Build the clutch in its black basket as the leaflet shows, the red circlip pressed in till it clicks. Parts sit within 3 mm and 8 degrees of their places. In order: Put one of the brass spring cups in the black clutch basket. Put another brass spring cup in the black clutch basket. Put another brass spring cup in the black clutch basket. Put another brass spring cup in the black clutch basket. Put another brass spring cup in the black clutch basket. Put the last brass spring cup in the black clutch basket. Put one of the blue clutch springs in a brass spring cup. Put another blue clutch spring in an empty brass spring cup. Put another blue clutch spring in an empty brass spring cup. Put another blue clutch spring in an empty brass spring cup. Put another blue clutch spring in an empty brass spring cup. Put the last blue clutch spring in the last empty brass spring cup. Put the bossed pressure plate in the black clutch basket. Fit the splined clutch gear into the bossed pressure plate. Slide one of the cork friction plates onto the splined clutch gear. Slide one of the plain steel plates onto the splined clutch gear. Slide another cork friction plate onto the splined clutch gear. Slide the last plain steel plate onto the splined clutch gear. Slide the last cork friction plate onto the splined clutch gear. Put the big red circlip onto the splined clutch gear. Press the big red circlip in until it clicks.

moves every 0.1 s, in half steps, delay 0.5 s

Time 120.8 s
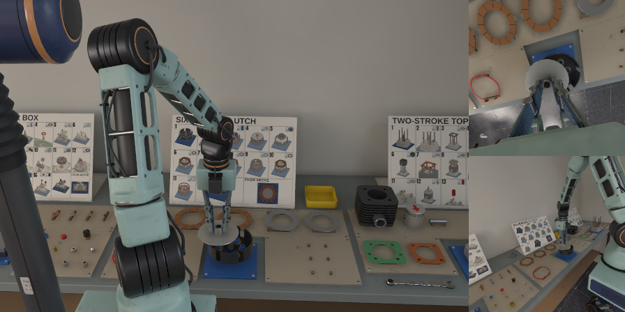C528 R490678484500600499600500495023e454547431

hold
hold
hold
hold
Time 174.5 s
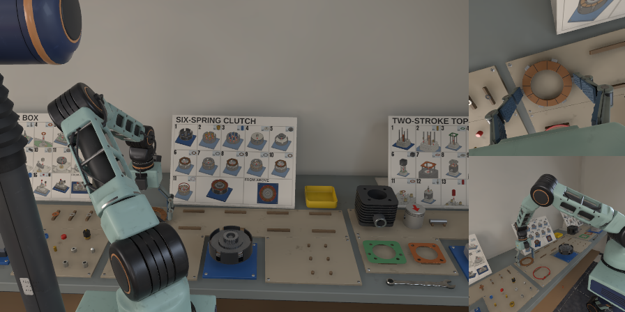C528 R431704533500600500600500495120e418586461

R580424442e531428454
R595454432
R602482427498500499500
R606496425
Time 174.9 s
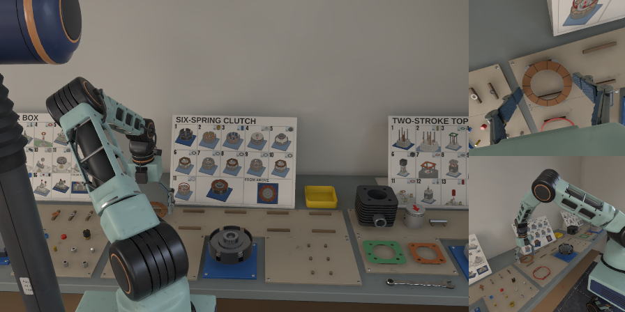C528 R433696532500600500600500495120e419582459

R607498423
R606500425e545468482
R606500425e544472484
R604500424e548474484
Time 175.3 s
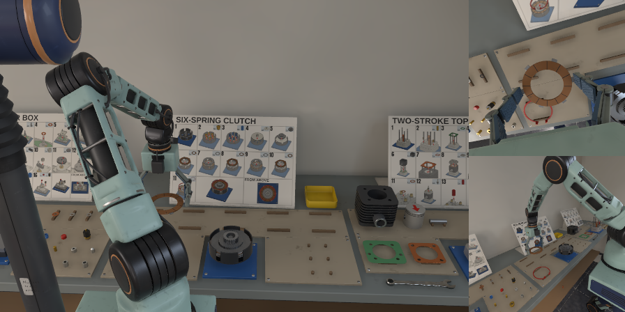C528 R450683519499600501600501495120e426567449

R603500426e549478487
R587500437
R569500452
R542502471499500497500
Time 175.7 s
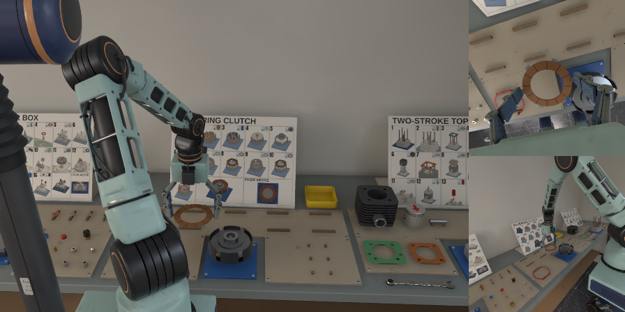C528 R475683500499600500600501495120e439556443

R520508486
R504516498
R500520500
R500514500
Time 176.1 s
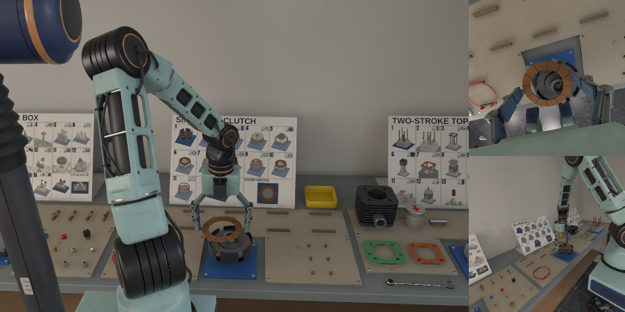C528 R493683486499600500600501495120e449552440

hold
hold
hold
hold
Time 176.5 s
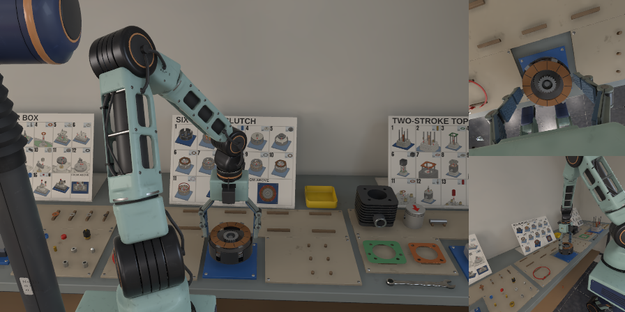C528 R496685484500600500600500495120e451552441

hold
R499502502
R499504502
R500506500
R500508500
R500508500
R500508500
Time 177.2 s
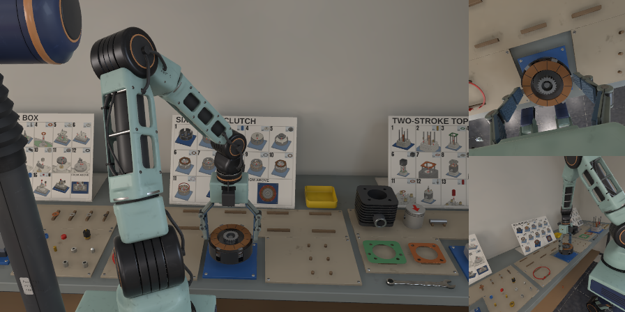C528 R496687484500600500600500495120e451553443

R500508500
R500508500
R500508500
R500506500
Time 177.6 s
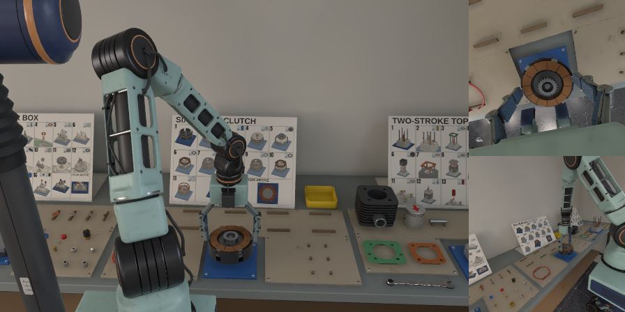C528 R496688484500600500600500495120e451554444

hold
R500502500
hold
hold
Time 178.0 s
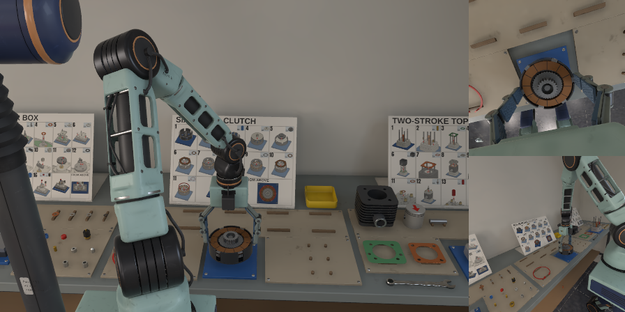C528 R496690484500600500600500495120e451555445

R500502500500500500510
R500502500500500500506
hold
hold
hold
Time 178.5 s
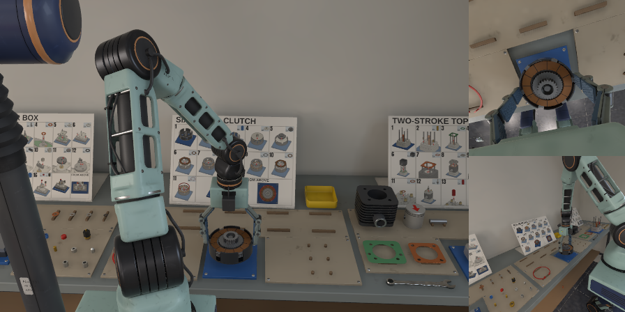C528 R496690484500600500600500495120e452555446

hold
R500490500
R500478500
R498466499
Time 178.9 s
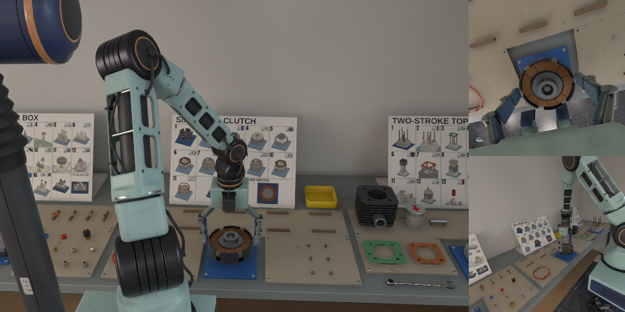C528 R496691484500600500600500495127e452555446

R494462499498500499500
R477474500494500499500
R454492503488500500500e463506500
R424500504483500502500e447516508
R399502504478500501500
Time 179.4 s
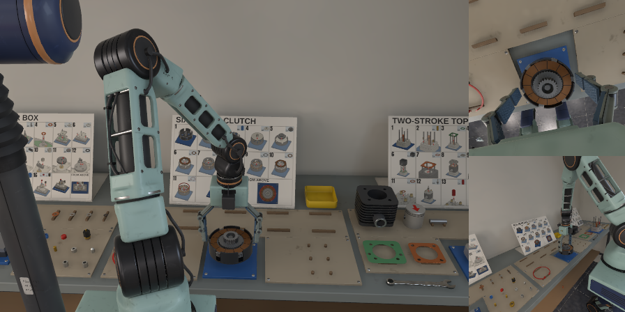C528 R496689484500600500600500495127e451554444

R384500505477500500500
R378502503474500501500
R381502503473502503500e441536519
R380502504473502503500e443542523
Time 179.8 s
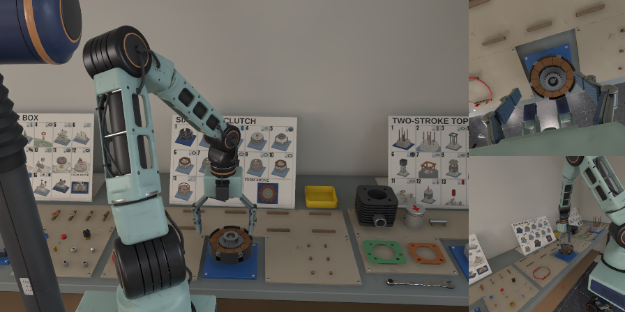C528 R489683484500600494600500495127e444554441

R378502503473500503500e450544522
R381504503475500504500e455546525
R390520503476500505500e460554533
R408540503479502504500e466560538
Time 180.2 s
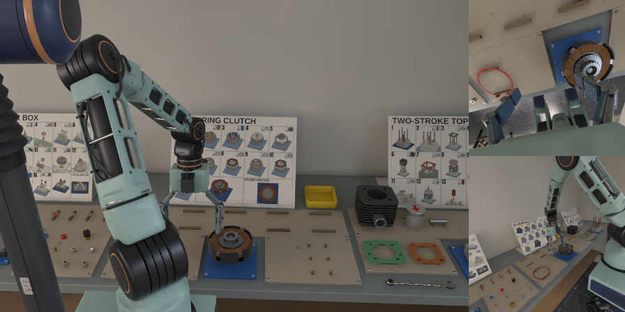C528 R467683486500598479600499495126e434557442

R438558503486502504500e474560541
R467566502494500503500
R487554502
R497532501499502502500
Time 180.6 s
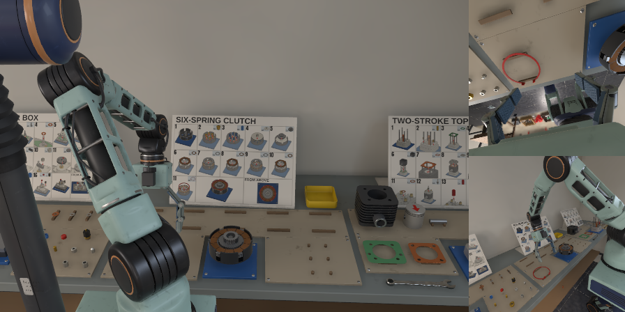C528 R441683487499592460600498494127e422567447

hold
R500502500502500501500
hold
hold
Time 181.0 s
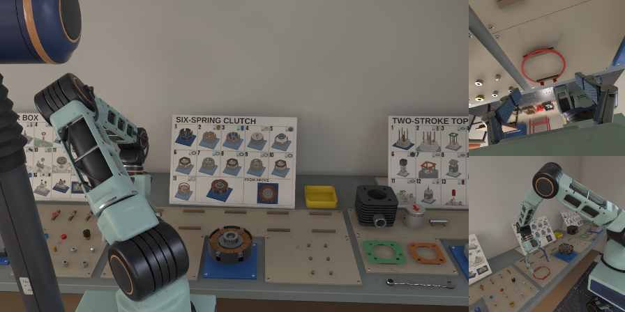C528 R427694488498587450600499494127e415580455

hold
R504508500500498500495
R506514501
R506518501500498500500
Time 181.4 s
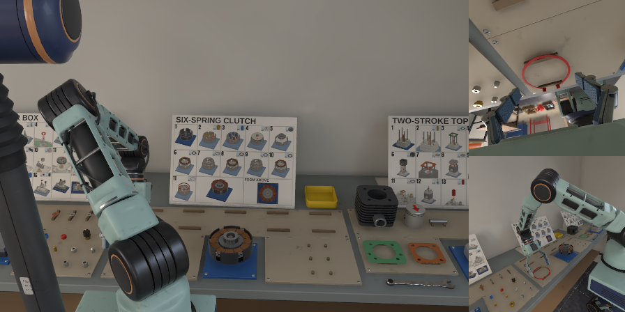C528 R426698488497586450600500493126e415582456

R502516501
R500510500
hold
hold
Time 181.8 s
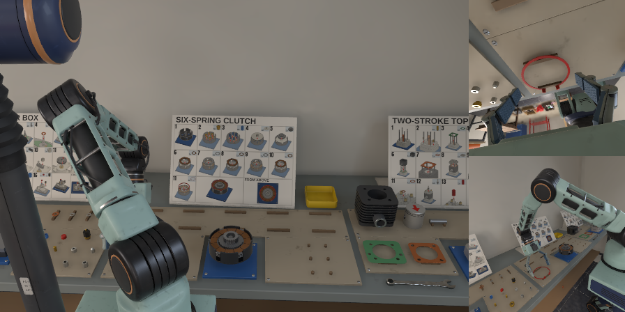C528 R427700488497586450600500494121e415583457

R502500501500500500478
hold
hold
hold
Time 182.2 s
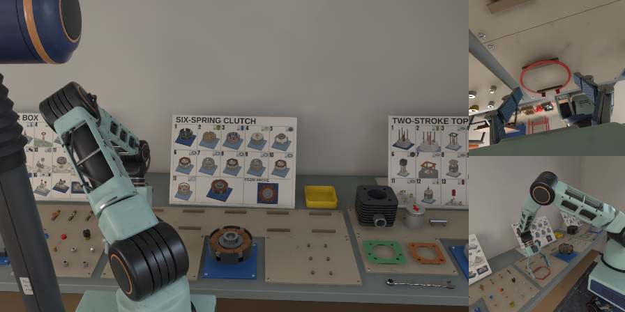C528 R427702488498586450600500495122e415584458

hold
hold
hold
hold
R500492500
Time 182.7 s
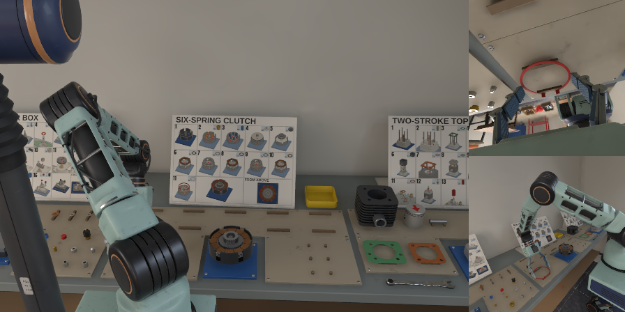C528 R427702488498586450600500495111e415584458

R503476499
R514446499
R533422498e518454476
R566418497e530452480
R598432494e543460493
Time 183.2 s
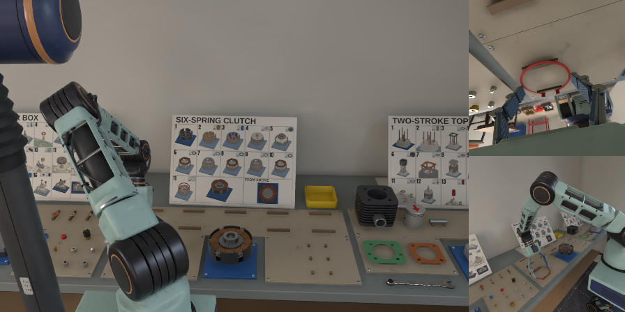C528 R427702488498586450600500495111e415584458

R620458496e551474508
R628482495e548490521
R630496494e548500528
R630500494e549506531
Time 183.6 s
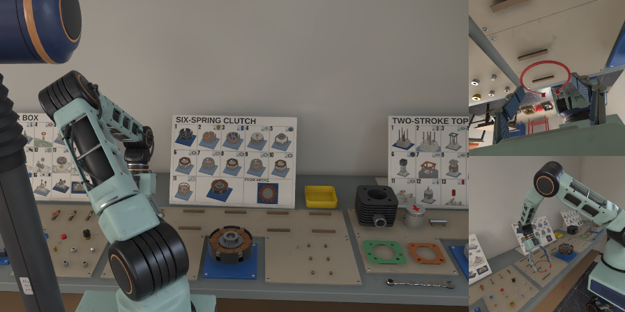C528 R432689488497587451600500495111e418577454

R632502495e553510533
R628500495e554512531
R613500496e551512527
R588500495e541510521
